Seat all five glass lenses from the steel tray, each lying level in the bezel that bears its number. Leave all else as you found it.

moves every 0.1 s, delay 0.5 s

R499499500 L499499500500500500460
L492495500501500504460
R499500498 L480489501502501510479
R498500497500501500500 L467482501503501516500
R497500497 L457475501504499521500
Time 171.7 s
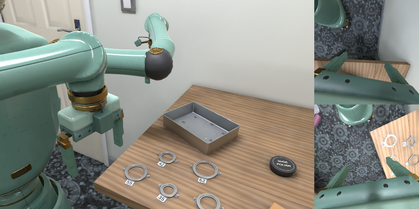C529 R470589351500600501561500579110e412537306 L500603491499600501562500578110e501562421

R497499497 L449469500503495525500
R498499496 L442464499502491527500
R498499496500501500500 L440460498501487528500
R497499496 L442458495501483527500
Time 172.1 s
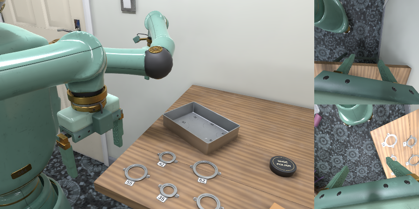C529 R469589350500600501562500579110e411537306 L494600492489599503563505578069e500561421

R497500495500501500500 L444456491501479525500
R497500495 L446454487500476523500
R497499495500501500500 L449453483500473520500
R497499495 L452452479500470518500
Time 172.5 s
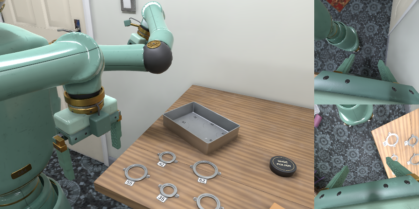C529 R469589349500600501562500578110e410537305 L472586492454589504550522584069e500556420

R497499495500501500500 L457453473500467516500
R497500495 L462454467500465513500
R496500494500501500500 L468457460499463510500
R496499494500502500500 L475460456499462508500
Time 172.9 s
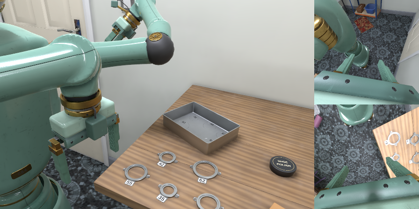C529 R468589346500600501564500577110e409537303 L448566487428568485511532594069e502552428

R496499494 L485464452499461506500
R497499494500501500500 L496468449499461504500
R497500494500501500500 L509473448500461502500e485493543
R497500494500501500500 L523478449501462501500e482496541
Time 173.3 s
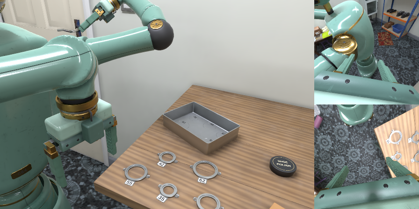C529 R466589344500600501565499576110e408537301 L430546474433554450458528586069e502546444

R496500493500501500500 L537485454503463500500e483503539
R496500493499501500500 L548492460505464499500e483506536
R497500494499501500500 L556499468507467499500
R497499494500502500500 L562507477509471500500
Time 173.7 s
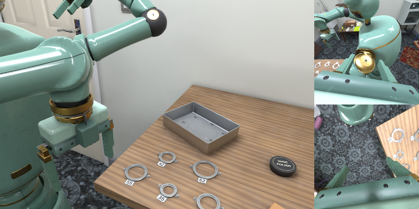C529 R465589341500600501566499575110e406537299 L426531453469552420416524549069e497540465

R497499494 L564516484511474501500
R497499494500501500500 L562522490513476502500
R496500494500501500500 L560528496513478503500
R496500494500501500500 L558533500513480504500
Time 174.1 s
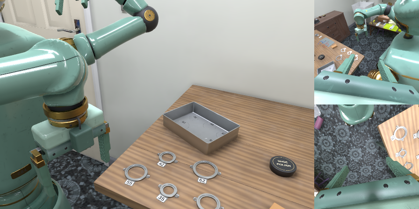C529 R464589338500600500567500574110e404537297 L443526433514559420403524500069e490540481

R497500495500501500500 L554538504514482505500
R497499494 L551542507514483505500
R497500494500501500500 L547545510513484506500
R497500495 L543547513512484507500
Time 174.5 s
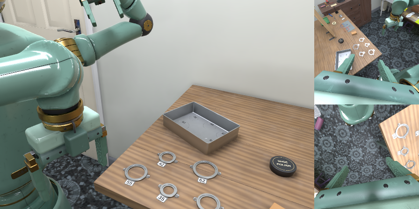C529 R463589335500600501569500572110e402537295 L470534426539572443408525469069e485546491

R497500495500501500500 L540549515511483507500
R497499495 L537551517509483507500
R497499495500501501500 L533552518507483507500
R497499496 L530553519504482507500
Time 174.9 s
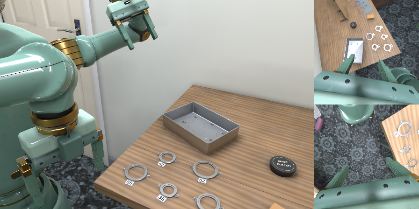C529 R461589333500600501570499572110e400537293 L494551427544585470417526451069e482553496

R497500496500501500500 L525554518500481507500
R497500496 L520552515496482507500
R498499496500501500500 L515546512493482507500
R498499497500501500500 L510540508491482506500
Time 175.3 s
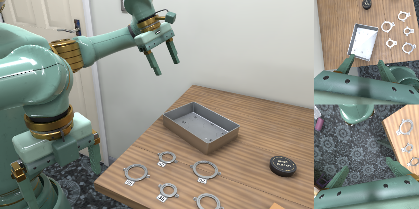C529 R460589330500600501571499571110e398537292 L511574434538592494428525436069e480558499

R498499497 L507532504490485505500
R498500497500501500500 L504524502490487505500
R498500498 L502515501493491503500
L501506501
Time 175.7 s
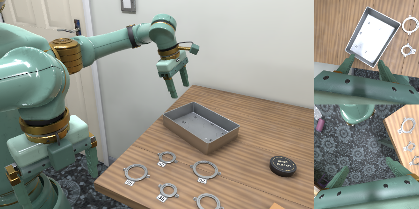C529 R459589328500600501572500570110e397537291 L522597440527596502445517418069e476561503

hold
hold
hold
hold
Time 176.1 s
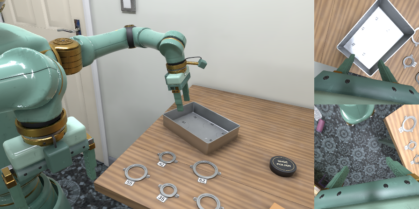C529 R459589327500600501573500568110e396537290 L525610442519598494464501407069e473561505

L499499500
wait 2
L498504497
L497509493
L498511494500500501500
L499512498
L499515500
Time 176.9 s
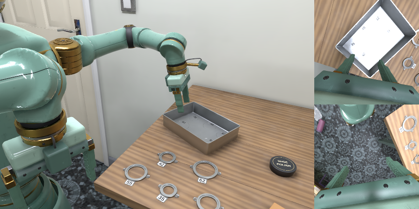C529 R458589327500600501573500568110e396537290 L525611442520598493465500406069e472561506

L499519500
L500523500
L500524500
L499518500499500500500
